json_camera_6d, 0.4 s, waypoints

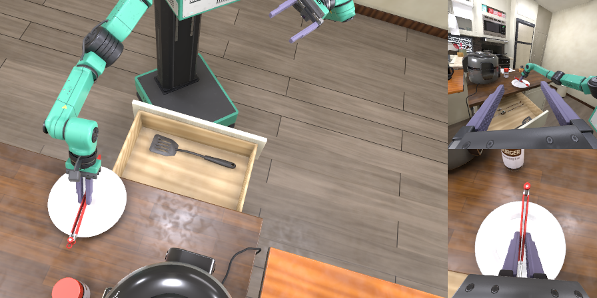R -394 142 1073, -18 81 56, -98 -18 -5, 11. L 166 -342 1053, -77 56 -30, -60 -79 7, 80. Camera 1912, 13 -43 -89
{"right": {"position": [-0.394, 0.142, 1.073], "rotation": [-0.061, 0.563, -0.824, -0.982, -0.184, -0.053], "gripper": 0.011}, "left": {"position": [0.166, -0.342, 1.053], "rotation": [0.198, -0.234, -0.952, -0.603, -0.794, 0.070], "gripper": 0.080}}

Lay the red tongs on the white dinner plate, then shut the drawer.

{"right": {"position": [-0.395, 0.147, 1.081], "rotation": [-0.063, 0.566, -0.822, -0.982, -0.184, -0.052], "gripper": 0.061}, "left": {"position": [0.166, -0.342, 1.053], "rotation": [0.199, -0.235, -0.951, -0.603, -0.794, 0.070], "gripper": 0.080}}
